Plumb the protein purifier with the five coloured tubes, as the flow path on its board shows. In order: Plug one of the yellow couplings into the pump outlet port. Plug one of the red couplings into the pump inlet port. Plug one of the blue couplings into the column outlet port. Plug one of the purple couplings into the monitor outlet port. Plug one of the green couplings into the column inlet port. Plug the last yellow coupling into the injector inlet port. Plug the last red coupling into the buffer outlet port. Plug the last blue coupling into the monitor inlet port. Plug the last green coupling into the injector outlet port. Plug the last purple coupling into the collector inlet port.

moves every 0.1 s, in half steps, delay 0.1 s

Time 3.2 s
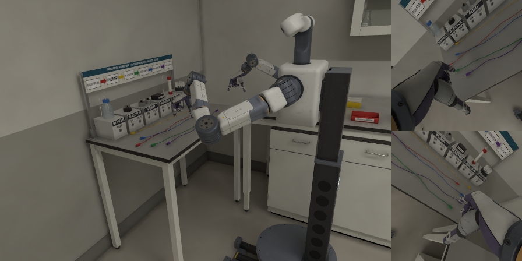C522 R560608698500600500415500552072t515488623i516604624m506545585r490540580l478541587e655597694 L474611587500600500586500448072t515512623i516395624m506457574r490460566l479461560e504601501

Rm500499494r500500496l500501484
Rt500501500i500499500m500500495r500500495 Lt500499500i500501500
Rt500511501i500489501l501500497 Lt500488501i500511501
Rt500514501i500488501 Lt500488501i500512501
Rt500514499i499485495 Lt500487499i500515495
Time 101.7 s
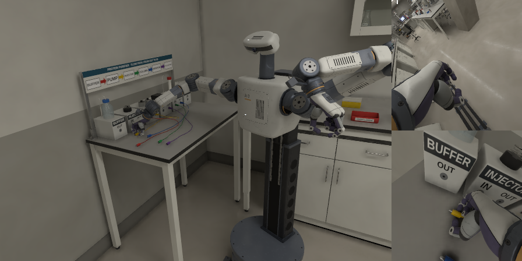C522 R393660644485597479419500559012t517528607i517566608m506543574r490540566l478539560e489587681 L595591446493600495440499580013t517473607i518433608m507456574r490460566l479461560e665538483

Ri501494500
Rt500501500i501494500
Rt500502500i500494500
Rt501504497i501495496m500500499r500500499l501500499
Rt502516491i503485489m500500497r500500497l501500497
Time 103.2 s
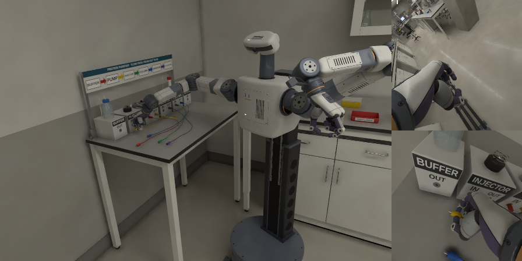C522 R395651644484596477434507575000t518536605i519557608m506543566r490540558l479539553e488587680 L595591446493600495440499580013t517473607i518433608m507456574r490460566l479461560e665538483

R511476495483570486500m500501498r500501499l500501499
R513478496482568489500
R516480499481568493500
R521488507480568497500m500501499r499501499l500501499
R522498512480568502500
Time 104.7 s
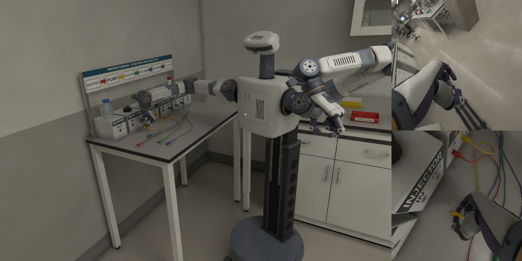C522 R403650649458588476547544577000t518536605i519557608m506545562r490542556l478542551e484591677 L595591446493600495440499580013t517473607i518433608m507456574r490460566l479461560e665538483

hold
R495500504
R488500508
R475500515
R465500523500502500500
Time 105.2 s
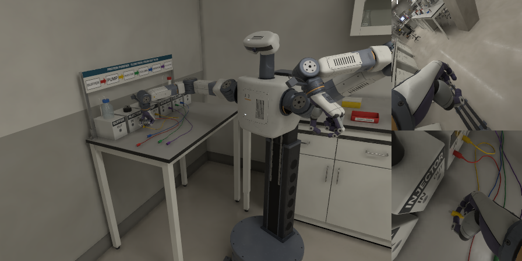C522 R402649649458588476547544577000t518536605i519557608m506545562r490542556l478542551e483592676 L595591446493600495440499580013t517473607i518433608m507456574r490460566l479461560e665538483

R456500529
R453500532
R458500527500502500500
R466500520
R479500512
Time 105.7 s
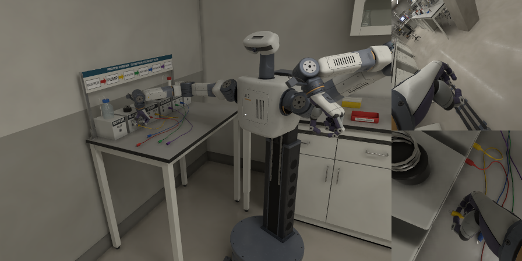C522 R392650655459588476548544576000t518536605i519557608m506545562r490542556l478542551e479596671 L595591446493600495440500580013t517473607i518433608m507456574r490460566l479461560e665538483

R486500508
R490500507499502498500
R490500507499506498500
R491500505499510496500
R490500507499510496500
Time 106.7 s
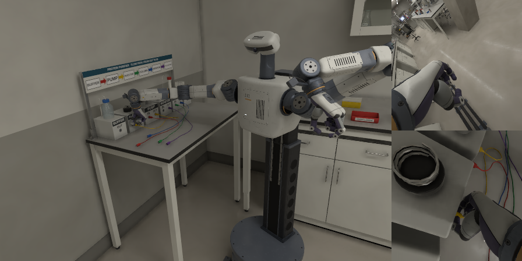C522 R388649658460589478554543572000t516536605i518557608m506545562r490542556l478542551e474599665 L595591446493600495440499580013t517473607i518433608m507456574r490460566l479461560e665538483

R484502511497512497500
R481502512497512497500
R481504514499508496500
R481504512499504498500
R482504509
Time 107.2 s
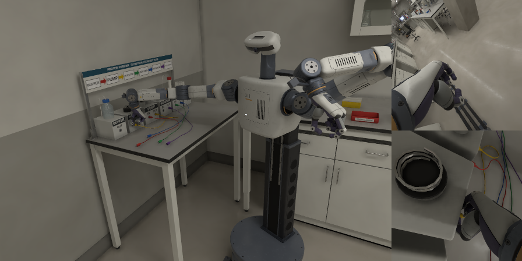C522 R386649659461589479560543568000t513537605i518558608m506545562r490542556l478542551e471599661 L596591446493600495440499580013t517473607i518433608m507456574r490460566l479461560e665538483

R484506509
R490508507
hold
R492506507
hold
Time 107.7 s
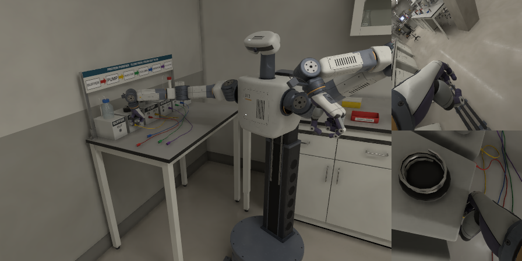C522 R385649659460589479561543567000t513537605i518558608m506545562r490542556l478542551e470599660 L595591446493600495440499580013t517473607i518433608m507456574r490460566l479461560e665538483

hold
R495504506502488506500
R499504504505478509500
R505502503505476509500
R508502500504484505500
hold
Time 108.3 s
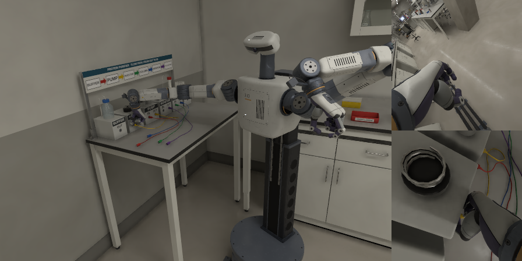C522 R386649659458588477551544574000t515536605i518557608m506545562r490542556l478542551e474598665 L595591446493600495440499580013t517473607i518433608m507456574r490460566l479461560e665539483

R504502499500496500500
hold
hold
hold
R500500500
hold
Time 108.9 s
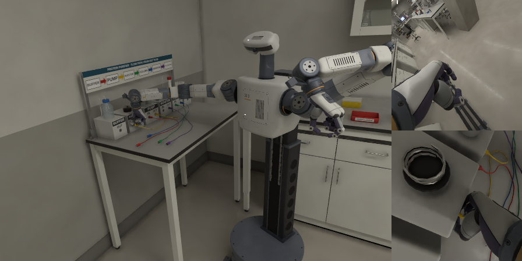C522 R386649659458588476548544576000t516536605i518557608m506545562r490542556l478542551e475597667 L595591446493600495440500580013t517473607i518433608m507456574r490460566l479461560e665538483

hold
hold
R502500499t502517489i504481488r500501500
R504502499t501503499i501496499r500501500
Rt500498500i500501500r500499500
Rt500496500i499503500r500499500
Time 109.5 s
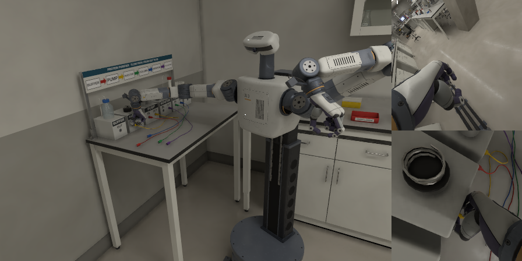C522 R386649659458588476548544576002t516535606i519558608m506545562r490543556l478542551e475597667 L595591446493600495440500580013t517473607i518433608m507456574r490460566l479461560e665538483

Rt500494500i499508499m500499502r500499501l500499501
Rt500492500i499509499m500499506r500498503l501497503
Rr500499506l500499504
Rt501498500i500502500m500500506r500499504l501499503
Rm500500506r500500503l501500505
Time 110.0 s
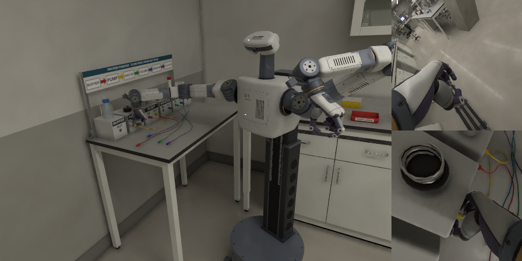C522 R387650659459588476548544576015t517526606i517568607m506544568r490540560l478540554e475598667 L595591446493600495440499580013t517473607i518433608m507456574r490460566l479461560e665538483

Rr500501504
Rt500501500i500499500m500500503l500500504
Rm500500502r500500502
R504496499r500500502
R516488497
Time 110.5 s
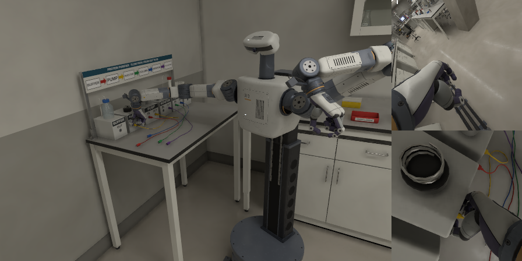C522 R387650659459588476548544576013t517527606i518567607m506544574r490541565l478539559e475597667 L595591446493600495440499580013t517473607i518433608m507456574r490460566l479461560e665538483

R531474493r500500501
R551454487
R566440477502494499500
R574438468506478498500
R571448459510462499500
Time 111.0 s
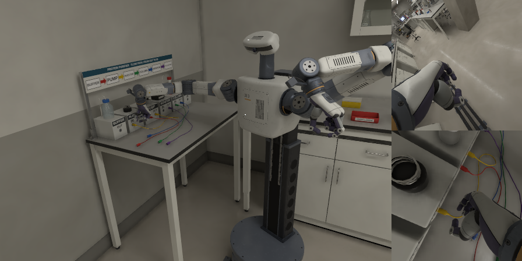C522 R397640655459588476546543578013t517527606i518567607m506544574r490541566l478539559e481593674 L595591446493600495440500580013t517473607i518433608m507456574r490460566l479461560e665538483

R557464452514446498500
R541480448518436497500
R523494443520434496500
R511502437520434496500
R503508430518432497500
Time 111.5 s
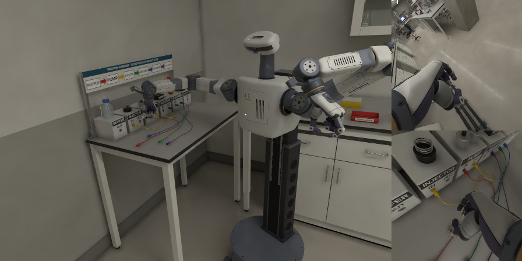C522 R409634643473592472506530595013t517527606i518567607m506544574r490541566l478539559e488587680 L595591446493600495440500580013t517473607i518433608m507456574r490460566l479461560e665538483

R496512430519432501500
R495516433516434506500
R495520433515434510500
R494522437514434513500
R494526437513434515500
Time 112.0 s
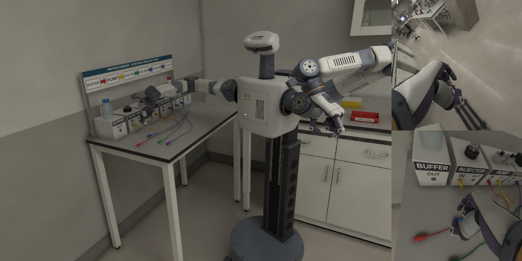C522 R409638627485596475452515587013t517527606i518567607m506544574r490541566l478539559e485589678 L595591446493600495440500580013t517473607i518433608m507456574r490460566l479461560e665538483

R495530439512434513500
R495534441512440511500
R495540439509450510500
R493540442507466508500
R496536451
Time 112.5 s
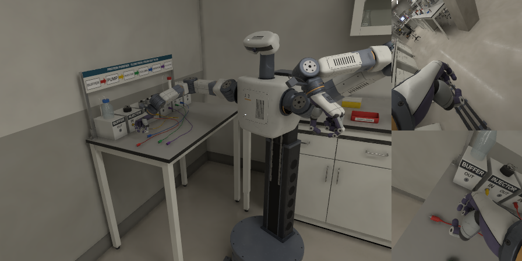C522 R407646612487597477416502554013t517527606i518567607m506544574r490541566l478539559e484591677 L595591446493600495440500580013t517473607i518433608m507456574r490460566l479461560e665538483

R497524468
R498512486500500500500
R499504496
hold
hold
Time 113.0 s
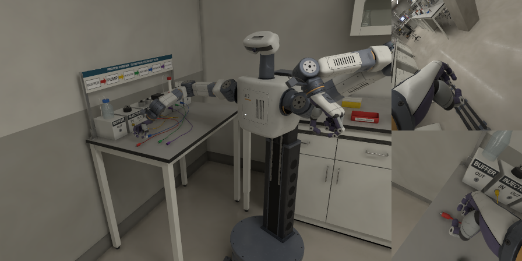C522 R407650607487597478414500551013t517527606i518567607m506544574r490541566l478539559e481595674 L595591446493600495440500580013t517473607i518433608m507456574r490460566l479461560e665538483

R496508493
R492518486
R488534479
R487544477
R491544482
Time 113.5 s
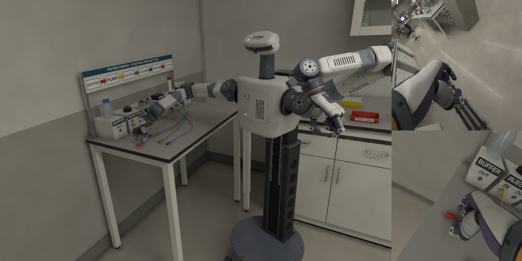C522 R405654604487597478414500551013t517527606i518567607m506544574r490541566l478539559e479598672 L595591446493600495440499580013t517473607i518433608m507456574r490460566l479461560e665538483

R495536491
R499518498
hold
hold
hold
Rt500505500i500495500
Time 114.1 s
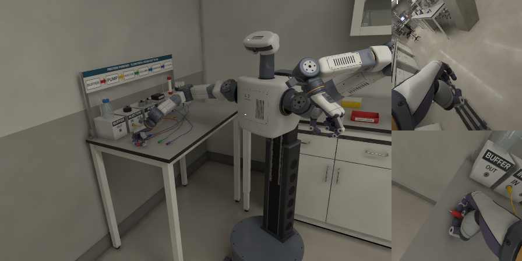C522 R404660602487597478414500551013t517527606i518567607m506544574r490540566l478539559e478601669 L595591446493600495440499580013t517473607i518433608m507456574r490460566l479461560e665538483

hold
Ri500495500
Ri500495500
Rt500501500i500495500
Rt500502500i500495500
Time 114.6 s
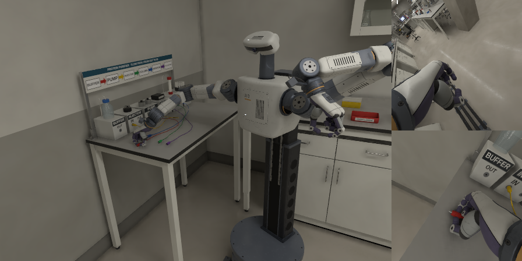C522 R404660602487597478414500551005t517532606i518560608m506544574r490540566l478539559e478601669 L595591446493600495440499580013t517473607i518433608m507456574r490460566l479461560e665538483

Rt500501500i500499500
Rt501510495i502490494m500500498r500500499l501500499
Rt503521487i505481485m500500497r500500497l501500497
Rt504527480i506475478m500500497
R500498500t504526482i506476480m500500497r500500497
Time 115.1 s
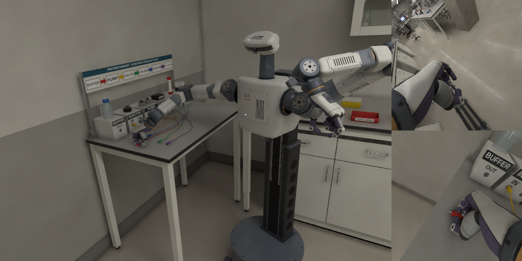C522 R404660602487597478414500551001t518535605i519557607m506544572r490540564l479540557e478601669 L595591446493600495440499580013t517473607i518433608m507456574r490460566l479461560e665538483

R500486500t504527482i506474480m500500497r500500497l500500498
R498470501498502501500m500500497l500500498
R498454501495512497500m500500497r500500497l500501498
R500444500491524492500i507473478m500500497r500500497l501501498e492486494
R500444500485542485500e485494484
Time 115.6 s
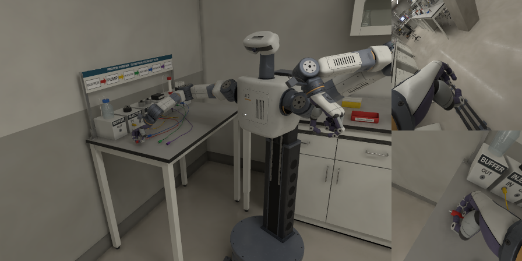C522 R404654602487596477416502555000t518537605i519558607m506544567r490540560l479540554e478600669 L595591446493600495440500580013t517473607i518433608m507456574r490460566l479461560e665538483

R497450505480554481500m500500497r500501497l500501498
R490464515477562479500
R482476524477564479500
R478488533477564479500i507473478m500501498r500501499l500501499
R477496536477564479500
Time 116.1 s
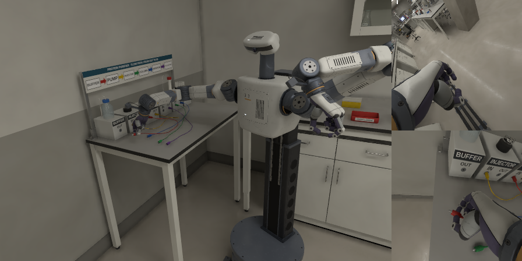C522 R402644605488593466452525584000t518537605i518558607m506544564r490541557l478541552e474600664 L595591446493600495440500580013t517473607i518433608m507456574r490460566l479461560e665538483

R476504538475564486500
R478508538474562495500r499501499
R478512540471562502500
R480512539470562505500
R480514537470564505500
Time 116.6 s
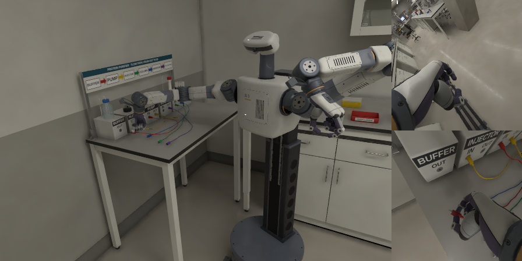C522 R396645614473585455501547588000t518537605i518558607m506545562r490542556l478542551e473601663 L595591446493600495440499580013t517473607i518433608m507456574r490460566l479461560e665538483

R481514535470564505500
R482514530474556505500
R483512528476548505500
R483512528484532503500
R483508528492518500500
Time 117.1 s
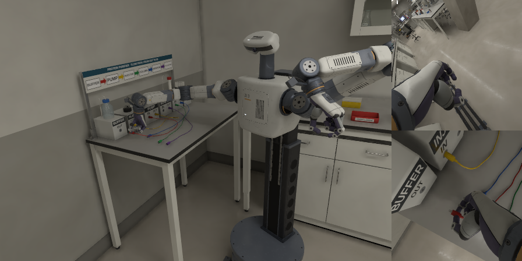C522 R390648621449573455536565567000t518537605i518558607m506545562r490542556l478542551e476600667 L595591446493600495440499580013t517473607i518433608m507456574r490460566l479461560e665538483

R489506518498506501500
R493502506
hold
hold
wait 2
R495500504
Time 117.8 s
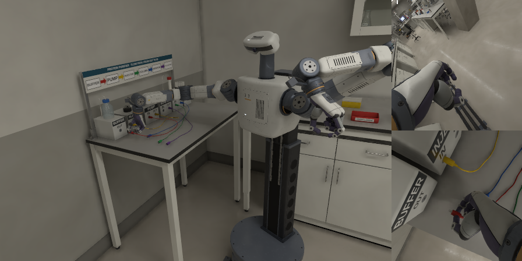C522 R388649624446572457539567563000t518537605i518558607m506545562r490542556l478542551e476600667 L595591446493600495440499580013t517473607i518433608m507456574r490460566l479461560e665538483

R488500508
R475502515500498500500
R465502523501498502500
R454502528501496504500
R451500531
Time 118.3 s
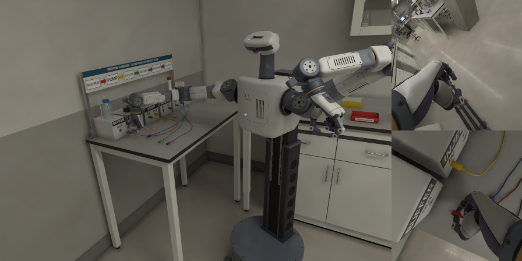C522 R383649627447572456538567564000t518537605i518558607m506545562r490542556l478542551e475601665 L595591446493600495440499580013t517473607i518433608m507456574r490460566l479461560e665538483

R458500527
R468500520
R479500512
R486500510
R490500507499502498500
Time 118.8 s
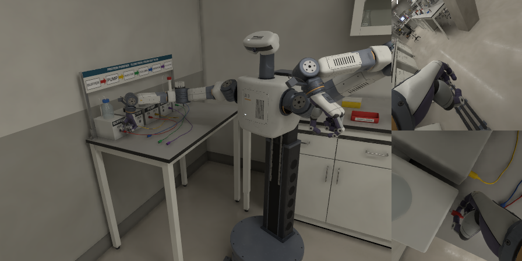C522 R375649633446572456536567565000t518537605i518558607m506545562r490542556l478542551e471603659 L595591446493600495440500580013t517473607i518433608m507456574r490460566l479461560e665538483

R490500507499506496500
R489500505498508494500
R490500507498510494500
R486500510495512491500
R483500513493512492500
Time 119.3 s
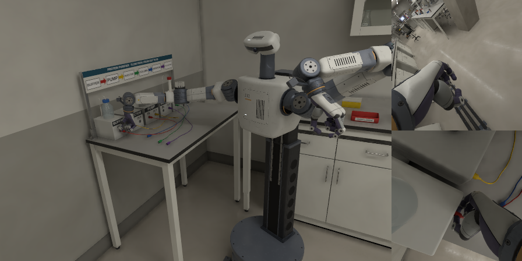C522 R373649634447573457542567562000t517537605i518558607m506545562r490543556l478542551e468604655 L595591446493600495440499580013t517473607i518433608m507456574r490460566l479461560e665538483

R481502514496510493500
R482502516497508497500
R481502514
hold
R484504511500500500500
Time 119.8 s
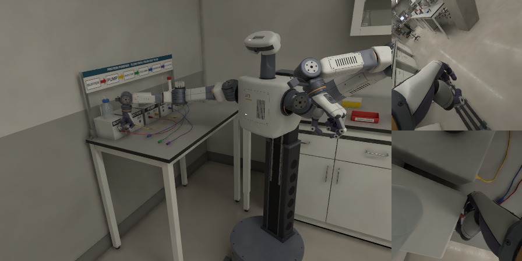C522 R372649634448574458549566557000t514538604i518559608m506545562r490542556l478542551e465603649 L596591446493600495440499580013t517473607i518433608m507456574r490460566l479461560e665538483

R487506512
hold
R487506512
hold
hold
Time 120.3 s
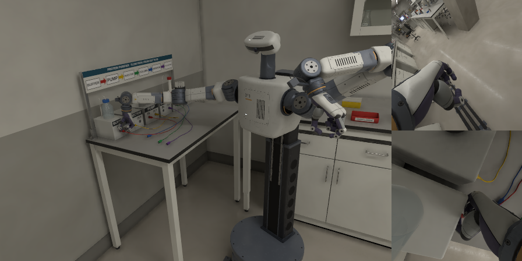C522 R371649634448574458549566557000t513538604i518559608m506545562r490542556l478542551e465603649 L596591446493600495440499580013t517473607i518433608m507456574r490460566l479461560e665538483

R492506509504492507500t504514492i503484491
R497508505508482512500t501500500i500499500
R499506502508480514500t500498500i500502500
R498504501505486511500t500496501i499504500
R499504498504492505500t501494501i499505499m500499503r500499502l500499501
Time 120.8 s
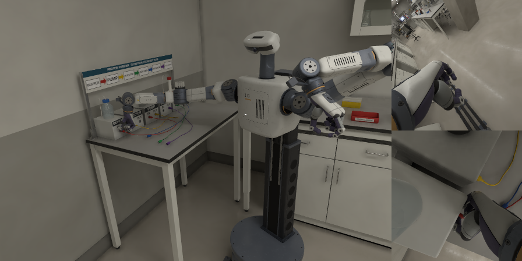C522 R372649635446572457539567564002t513536605i518561608m506545562r490542556l478542551e468604654 L595591446493600495440499580013t517473607i518433608m507456574r490460566l479461560e664538483

Rt503493502m500499507r501497503l501498505
Rt504495501m500498507r500498506l500499503
R504500499t503499500m500499507r500499504l501498505
R513500494m500500505r500500503l500499504
R521500488t501501500r500500502
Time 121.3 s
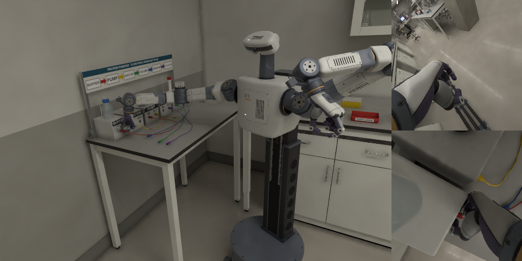C522 R372650634446572456536567565010t517529606i518565607m506543571r490540562l478540556e469604656 L595591446493600495440499580013t517473607i518433608m507456574r490460566l479461560e664538483

R525500485m500501502r500500502
R523500485r500500502l501500501
R514500492r500500502
Rr500500502
Rl500500501
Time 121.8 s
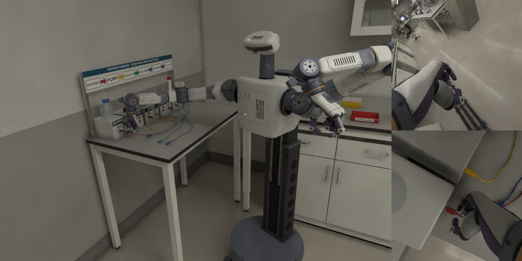C522 R377650631446572456536567565010t517529606i518565607m506544574r490540565l479539559e471603660 L595591446493600495440499580013t517473607i518433608m507456574r490460566l479461560e665538483

hold
hold
Rt500505500i500496500
R502500501
Ri500496500
R501500504i500495500
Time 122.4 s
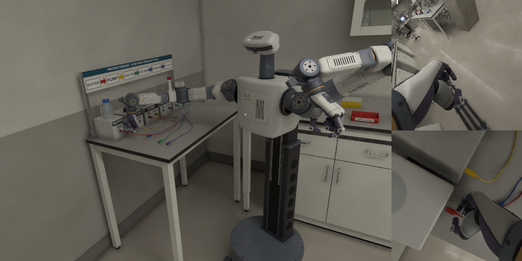C522 R377650631446572456536567565005t517533606i518563607m506544574r490540566l479539560e471603660 L595591446493600495440499580013t517473607i518433608m507456574r490460566l479461560e665538483

hold
R499500504t500497500i500495500
Rt500496500i500495500
R499500502i500495500
Ri501495500
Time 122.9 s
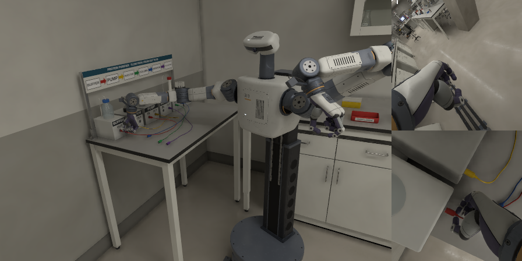C522 R377650632446572456536567565003t517532606i519556608m506544574r490540566l479539560e472603661 L595591446493600495440499580013t517473607i518433608m507456574r490460566l479461560e665538483

Rt500502499i500499499
Rt501507498i501496497m500500498r500501498l500500498
Rt501510496i501493495m500500497r500500497
Rt501509496m500500497l501500497
Rt501506498i501494498m500500497r500500497
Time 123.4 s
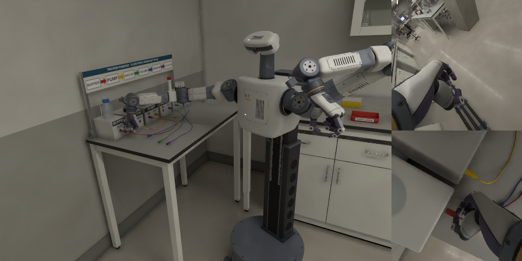C522 R377650632446572456536567565000t518535605i519552607m507544572r490540564l478540558e472603661 L595591446493600495440499580013t517473607i518433608m507456574r490460566l479461560e665538483

R498498501t501508497i502493497m500500497r500500497l501501498
R498498501499502498500i502492496m500500497l501500498
R493496504497506497500t501510495i501490494m500500497r500500497l500500498
R486494510494510493500t500512494i498489493m500500497l500500498
R483496513493514490500t500514492i499487491m500500497r500501497l500500498
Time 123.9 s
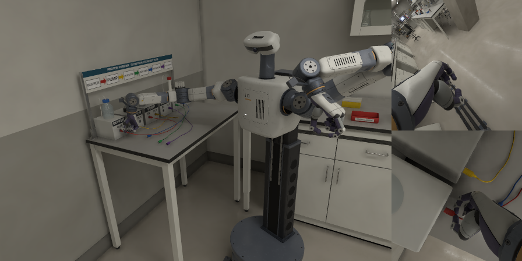C522 R377650632447573456538567564000t519536606i522552608m507544568r490540560l479540555e471603660 L595591446493600495440499580013t517473607i518433608m507456574r490460566l479461560e665538483

R481500514492516488500t502516491i503485489m500500497l500501498
R482500516495514491500t503517490i504483488l500501498
Rt503519488i504481486m500501498r499501499
Rl500501499
R487504518t504519488r500501499l500501499
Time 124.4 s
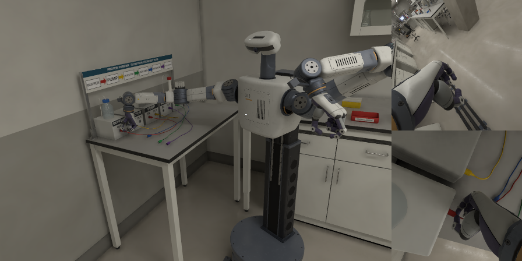C522 R376649631448574458549566557000t516538605i519552608m507544563r490541557l478541552e468604654 L596592445493600495440499580013t517473607i518433608m507456574r490460566l479461560e665538483

Rr500501499
hold
R487502518500502500500
R490504522499504498500
R488504524499506496500
